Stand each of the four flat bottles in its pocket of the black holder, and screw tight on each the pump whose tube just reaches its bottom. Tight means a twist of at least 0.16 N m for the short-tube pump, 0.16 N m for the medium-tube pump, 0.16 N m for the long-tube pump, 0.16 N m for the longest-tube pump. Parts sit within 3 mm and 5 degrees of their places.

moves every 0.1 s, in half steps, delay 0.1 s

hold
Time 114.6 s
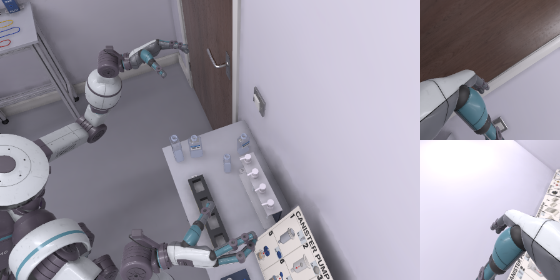C559 R498738328569503572571479433119t521487652i530630654m506630655e451846258 L451767492585500448448502415119t521513652i530370654m506370654e341873491

hold
Ri501500500m501500500
Ri503500500m502500500
Rm503500500
Ri503501500
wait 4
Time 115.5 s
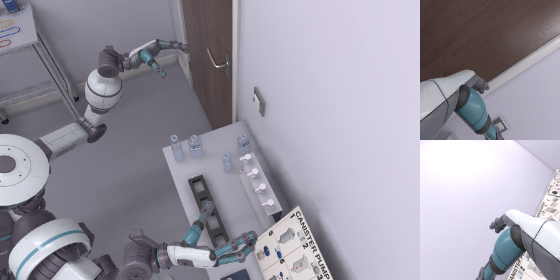C559 R498738328569503572571479433119t521486652i534630654m509630655e451846258 L451767492585500448448502415119t521513652i530370654m506370654e341873491

R500498500 L500496500
R498490500e504494509 L500490500e503492494
R498480498e508488514 L498480498e506484491
R498472498e505480515 L498470498e504474491
R498466498e506472513 L498464500e504466491
R498456500e506462513 L498454500e506458491
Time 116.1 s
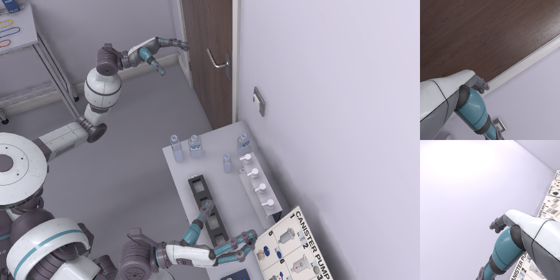C559 R497734328569503572571479433119t521486652i534630654m509630655e452843260 L451763492585500448448502415119t521513652i530370654m506370654e342869490

R498448500e506454509 L500450500e507452493
R500444500500500498500e507450507 L500444498e507448495
R500452500e504456509 L500450498e503454494
R500458500e502462511 L500456500e501458494
R500460500e504464511 L500460502e499460494
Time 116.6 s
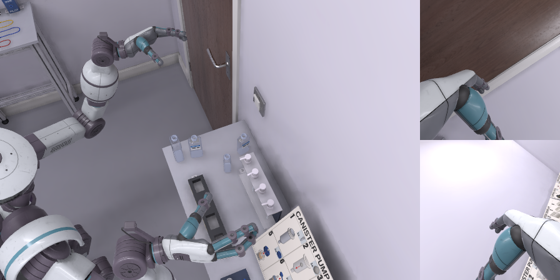C559 R497721328570503572571479433119t521486652i534630654m509630655e454832262 L451750492585500447447502415119t521513652i530370654m506370654e344857488

R500456500e504460509 L500458500500500498500e501460494
R498458500e504462509 L500458500e501460494
R498460500e502464511 L500460500e499460494
R500458500e502464513 L498456500e499456494
R500454498e504460513 L498452500e501452494
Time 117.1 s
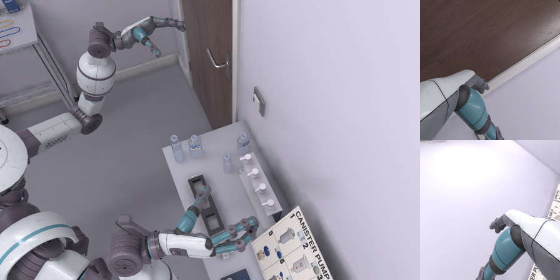C559 R497710328569503572571478433119t521486652i534630654m509630655e454821265 L451739492585500447447503415119t521513652i530370654m506370654e344846487

R498456498e504460513 L498454498e501454494
R498458500e502464513 L500458498e499456494
R498456500e501462514 L500456500502500500500e497454493
R498452500502500500500e501460516 L500452500e497450493
R498452500e501460516 L498452500e498450491
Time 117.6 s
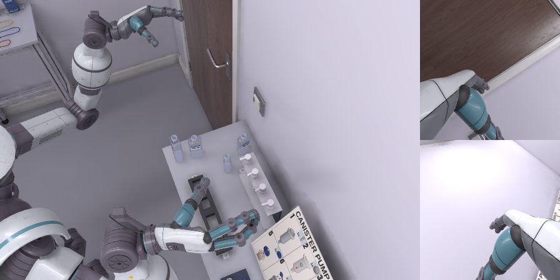C559 R497698327570503572571479432119t521486652i534630654m509630655e455811268 L451726491585500447447503415119t521513652i530370654m506370654e344834485

R498452500e501460518 L498450500e496450491
R498454498e500464520 L498452500e494450491
R498456498500500498500e498464520 L498454498e492450490
R500458500e496466520 L500458500e492454488
R500456500e498464522 L500456500e492452486
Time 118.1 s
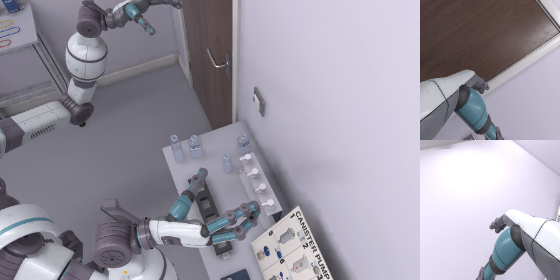C559 R496685327569502572571479432119t521486652i534630654m509630655e455800273 L450713491585500447447504415119t521513652i530370654m506370654e343820483

R498454498e497462526 L498454500e490450486
R498456498e494464529 L498456500e488450486
R500460500e493468529 L500460500e487452483
R502464502e490470533 L502464500e486454479
R502468502e485476536 L502470500e482456476
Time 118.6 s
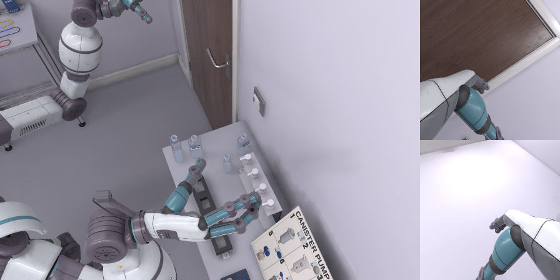C559 R496673327569501572571479432119t521486652i534630654m509630655e454791280 L450702491585500447447504415119t521513652i530370654m506370654e340807479

R504474503500500502500e479482535 L504480503e478460474
R505486505e483488536 L503492505e482472476
R507498507498502502500e491498537 L505504505498498502500e493488484
R508508510e501504529 L507514505e500502492
R505502505500500502500e505500515 L506504503500500502500e504500499
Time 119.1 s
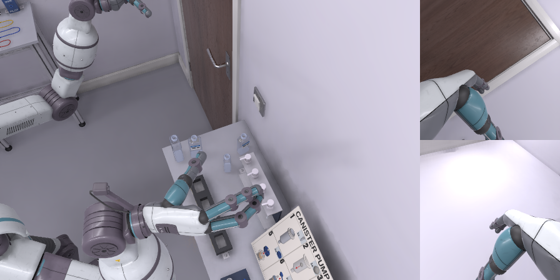C559 R497669328570503572571479432119t521486652i534630654m509630655e450788289 L451698492585500447447503415119t521514652i530370654m506370654e336798473

Le504494503
hold
hold
R494514519494500501500t500502501i500497501m500498500 Le492496509
R497538546489498504500t500505501i500494501m500494500 L500494500e485492517
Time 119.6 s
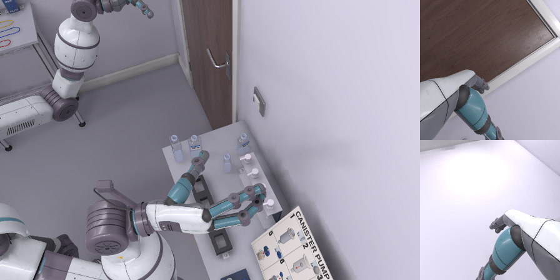C559 R498669328569504572571479433119t521486652i534630654m509630655e450788292 L451699492585501447447502415119t521513652i530370654m506370654e336799473

R498562575482496509500t500509501i500491501m500491500 L500492502e484488521
R495574593475494512500t500511501i500490500m500489500 L500490502e486486520
R491580600469494515500t500511501i500490500m500489500 L498486500e491486515
R491582600464494516500i500490500m500489500 L498482500
R493582600462494517500i500490500m500490500 L498482498
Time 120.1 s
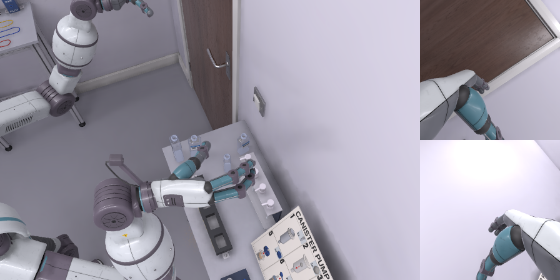C559 R497687348566523572575473439098t521498655i534617655m509617654e448793292 L451697492585501448448502415119t521513652i530370654m506370654e333796477

R495584603462492517500t500501498i500490500m500489500 L500482498
R495584603460492519500t500505499i500490500m500489500 L500482500
R495584605459492521500t500508500i500496500m500495500e517474530 L500480502
R495582603457492521500t500510500i500495500m500495500 L500478502
R495586601456490520500t500511500 L498474500
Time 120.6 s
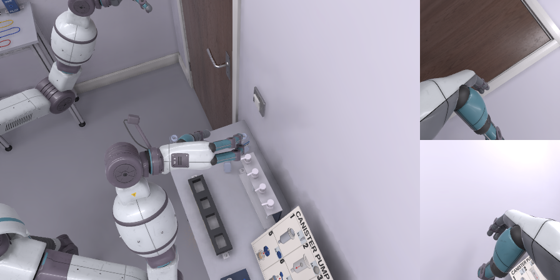C559 R495711375556556561583467454075t522507653i534602655m509602655e451789296 L451693492585501447447502415119t521514652i530370654m506370654e334793478

R498592599455490522500t500506500i499495500m500495500 L498476500
R500596596455490522500t500499500i500499500m500499500e512484555 L500478500
R501598590457490521500t500499500e520454522 L500476500
R503600582457492521500t500503500i500499500m500499500e528424493 L500476500
R505604570457492521500t501514499i499494499m500494499e527418495 L498472498
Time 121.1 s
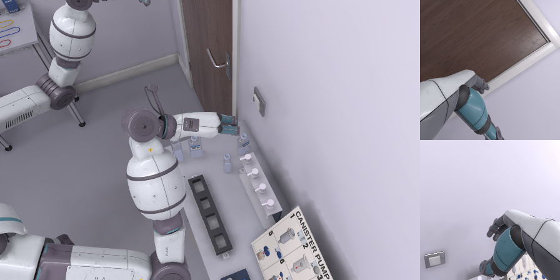C559 R494738400539586534592469475064t522514654i534598655m509598655e455783308 L451687493585501447447502415119t521513652i530370654m506370654e336788479

R508612567457492521500t500502500i500501500m500501500e519438516 L499474496
R508622565459492521500i500502500e510466534 L500480500
R511622563461492521500t499495500e503484547 L500476502
R512626557462492519500e498504557 L500478502
R513630551462492519500e493520562 L502482500
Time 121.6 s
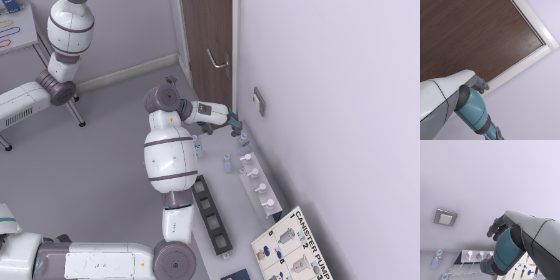C559 R495769416521598499597479490060t521518653i533598655m509599654e459768314 L451680492585501447447503415119t521514652i530370654m506370654e338783480

R513630549466492518500e488526565 L500480500
R512626547469492515500e482526566 L498478498
R508632542471492513500e478530563 L498484500
R507634538473494513500e477534559 L498484500
R506632523480496510500e478540543 L500488500
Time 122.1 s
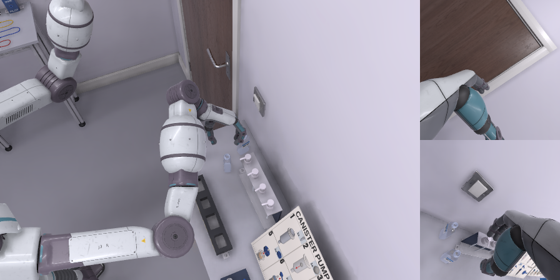C559 R498803427506594468600494501061t521517653i533598655m509599655e455774332 L451676492585501447447502415119t521514652i530370654m506370654e339779481

R502622511487496506500e479542523 L502492500
R502588502e487532506 L500492498
R500554500 L499494496
R500524500 L498498498
R498510500
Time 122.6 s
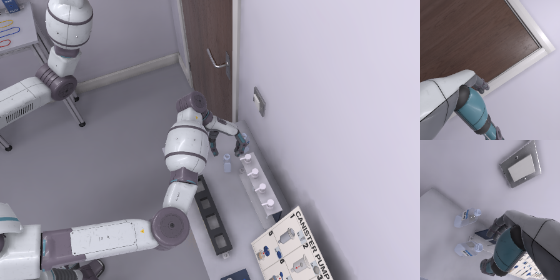C559 R499830430502590457600499504061t521517653i533598655m509599655e451783339 L451674492585501447447502415119t521514652i530370654m506370654e340777482

hold
R500502500
hold
hold
hold
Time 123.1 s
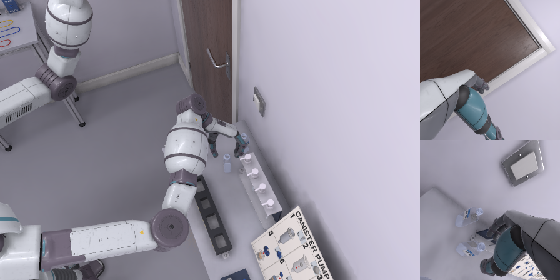C559 R499831430502590457600499504061t521517653i533598655m509599655e450784338 L451673492585501447447502415119t521514652i530370654m506370654e340777482

hold
R501524504500496500500t500504500i500497500m500497500
R502548509500490500500t500508500i500493500m500493500
R501568504t500511500i500490500m500490500
R502564502t500511500i500489500m500489500
R500550500t500510500i500489500m500489500
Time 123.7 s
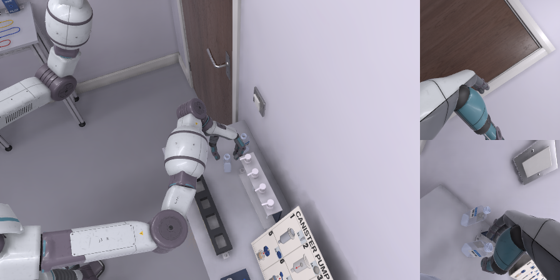C559 R499840431504590457600499508047t521524653i533592655m509592655e449787339 L451674492585501447447502415119t521514652i530370654m506370654e340778482

R500528500t500510500i500489500m500489500
R500512500t500509500i500495500m500495500
R500500498t500498500i500499500m500495500
R498472498t502511497i499493498m500494498e509484494
R494442491t503524492i498487496m500488495e517474483
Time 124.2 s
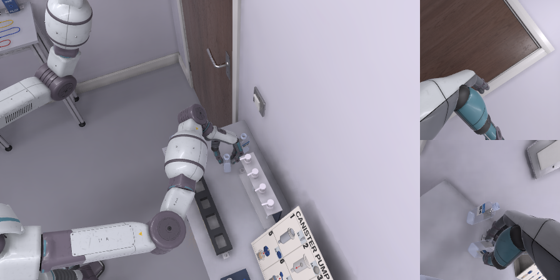C559 R499846431504590458600499508027t521534654i534581655m509581655e447790339 L451673492585501447447502415119t521514652i530370654m506370654e340777482

R468432465505494495500t503532489i498484495m499487494e521482445
R437450435508490491500t503529490i498485495e518498402
R419472414510486490500t502529490i498484495m499486494e513510378
R414484407512482488500e506510369
R416492403513482486500t502528491e499504364
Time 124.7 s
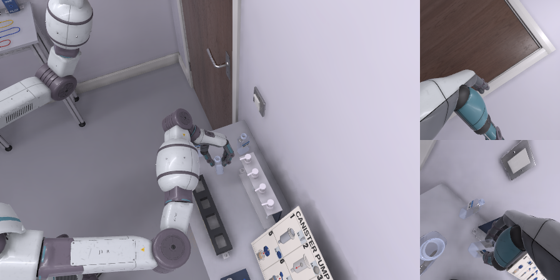C559 R488834420513592463599492515023t522536653i533580655m509579654e452788321 L451674492585501447447502415119t521514652i530370654m506370654e340777482

R425496399514482488500t502527492i498485496m499487495e494494360
R454494390514482490500t502526492i498486496m499488495e489480351
R481498386512486492500t502525492e485468351
R496512412507490495500t502523493i499487496m500489496
R501524449502494498500t502522493i499488496
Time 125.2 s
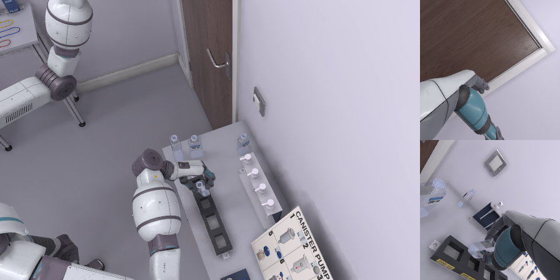C559 R474832394529593479593477529023t521535653i533579655m508579654e450785283 L451674492585501447447502415119t521514652i530370654m506370654e340778482

R502522480500498500500t502522494m500490496
Rt502521494
R502500502i498489497
R500500500
hold
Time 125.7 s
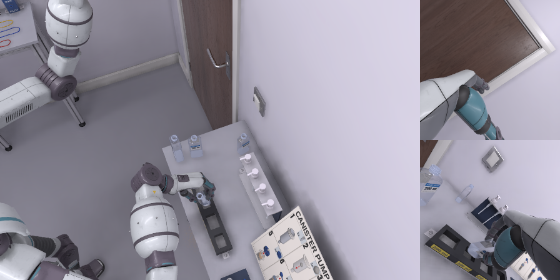C559 R474836387531593481592476532024t521535653i534579655m509579655e448783274 L451674493585501447447502415119t521514652i530370654m506370654e340777482

hold
R500510500504502501500
R502518502
R502520502502500500500
R500512500
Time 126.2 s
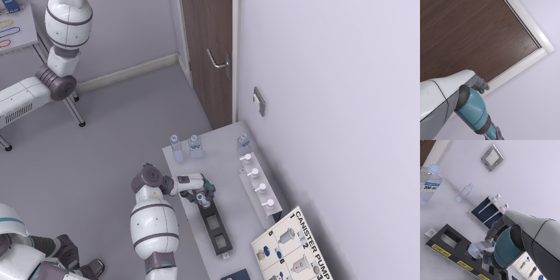C559 R474838387530594482592476530024t521535653i533579655m509579655e447784274 L451673492585501447447502415119t521514652i530370654m506370654e340777482

R498506498502500498500
R497502495
R494500489
R493498482498500502500
R501500494488500508500
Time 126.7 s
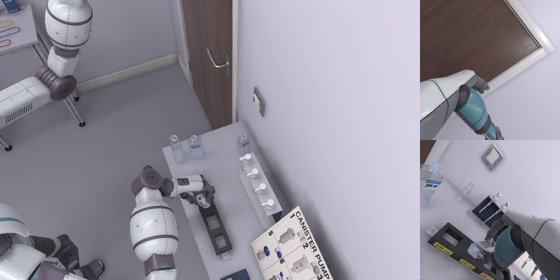C559 R474839386531594483592475530024t521535653i533579655m509579655e447784272 L451673492585501447447502415119t521514652i530370654m506370654e340777482

R508504510481500515500
R511506518476500518500e517498550
R511510518476500518500
R511512516479500516500
R510514514481500513500
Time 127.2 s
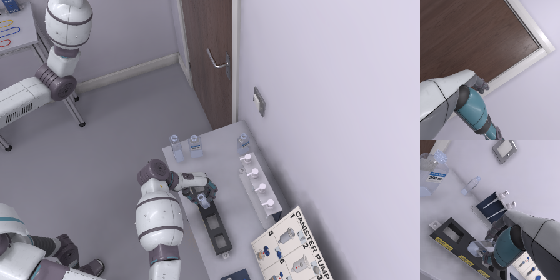C559 R475840387521593470594490533024t522535653i533579655m509579654e449784280 L451673493585501448448502415119t521514652i530370654m506370654e340777482

R508516512488500508500
R504520509
R502520502
R500516500
R500510500
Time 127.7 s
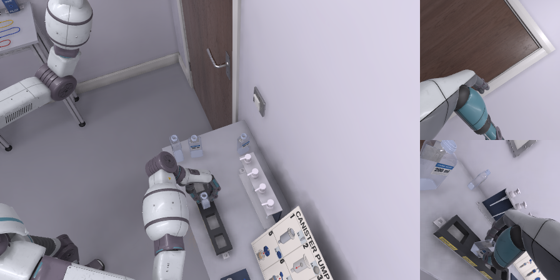C559 R477845390515591462594499533024t521535653i533579655m509579654e450786286 L451673492585501447447502415119t521514652i530370654m506370654e340777482

hold
hold
hold
R502504498t502516496i499491498m500492497
R502502498t501506499i500497499m500497499
Rt500499500i500501500m500501500
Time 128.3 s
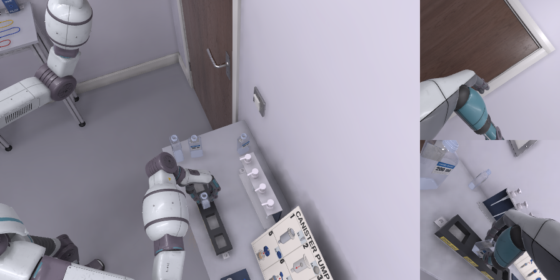C559 R477845390515591462594498533024t521535653i533579655m509579654e450787287 L451673492585501447447502415119t521514652i530370654m506370654e340777482

R502500498
R502498498i500501500m500501500
R500490500t500500499i500501500m500501500
R500464500t500498500i500503500m500503500
R502434500t500494500i500508500m500507500e512472500
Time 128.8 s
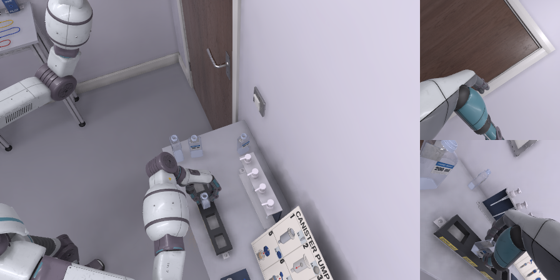C559 R477845390515591462594499533028t521532653i534581655m509581655e450786286 L451673492585501447447502415119t521514652i530370654m506370654e340777482

R508406500502504500500t501491500i500510499m500510499e516460501
R521392498504508503500t501494500i500507500m500507500e516458501
R552400495509518504500e514464501
R585420493515530505500e512472500
R606438489521538506500e507480503
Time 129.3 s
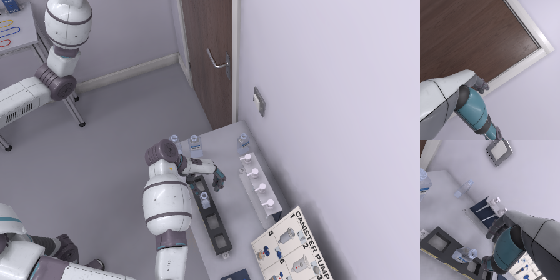C559 R482821390512593465596498527046t521525653i534591655m509591655e454777286 L451673492585500447447503415119t521514652i530370654m506370654e340777482

R616442491526542503500e507482505
R616446489526546501500e506484511
R612452488527546499500e507490518
R614454489525544495500e507490520
R608472490524540492500e506494521
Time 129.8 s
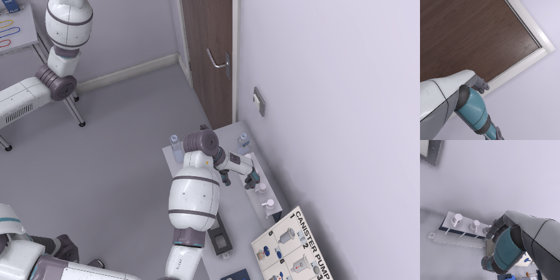C559 R511806387498599485599500488046t521524653i534591655m509591655e456773289 L451673492585501447447502415119t521514652i530370654m506370654e340777482

R579524492520532493500
R547574497513522494500
R519588497505512495500
R504564499
R498532502501500496500
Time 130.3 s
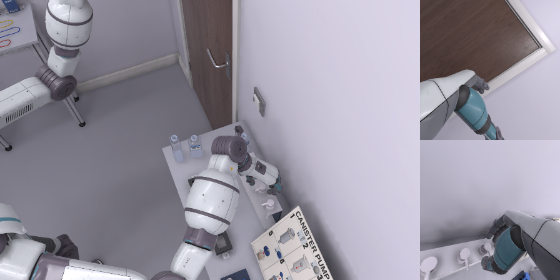C559 R529814386499600500593501463046t521524653i534591655m509591655e455777292 L451674492585501447447502415119t521514652i530370654m506370654e340778482

hold
hold
R500502500
hold
hold
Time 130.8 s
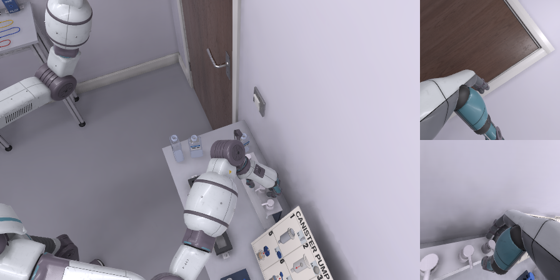C559 R528818386501600500593500463046t521524653i534591655m509591655e454779292 L451673492585501447447502415119t521514652i530370654m506370654e340777482

R500506502t500502500i500497500m500498500
R499510504t500506500i500494500m500494500
R499512504t500509500i500491500m500491500
Rt500511500i500489500m500490500
Rt500510500i500494500m500494500
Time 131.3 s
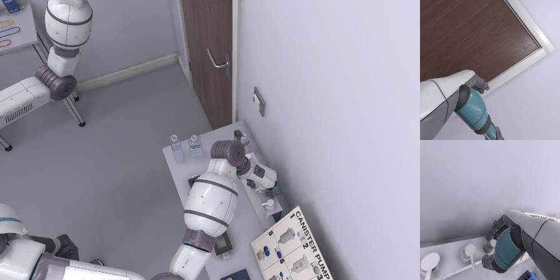C559 R528820387501600500593500463035t521530653i534585655m509586655e454780292 L451673492585501447447502415119t521514652i530370654m506370654e340777482

Rt500503500i500494499m500494499
R500502500t500502500i500499499m500500499
R500496500i500497499m500498499
R500466500t501506498i499496499m500497499e507482497
R500430500500494500500t501510497i499494499m500495499e510468492
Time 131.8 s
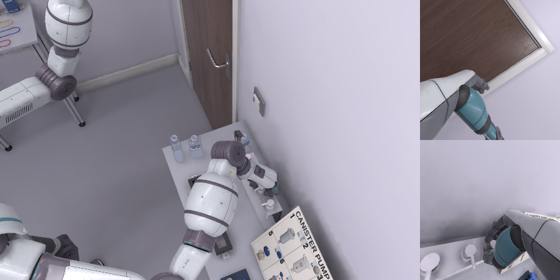C559 R529820387501600500593500463022t521537653i534579654m509580654e454780292 L451673492585501447447502415119t521514652i530370654m506370654e340777482

R500398500500464500500t501511497e508454467
R494388499500430500500i499494499m499495499e502446437
R481396494500406500500e494448413
R462420495500396500500i499493498e487456408
R442462497502392502500m500495498e478470408
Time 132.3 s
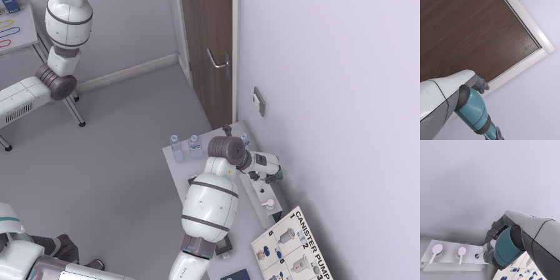C559 R527796387501600499600499506019t522538653i534578655m509578655e455768282 L451673492585500447447503415119t521514652i530370654m506370654e340777482

R426494502502392502500e475482416
R424512504504396503500e478482433
R428518503504402503500e484486454
R433512502504406503500e490494476
R433516502501406504500e496506497
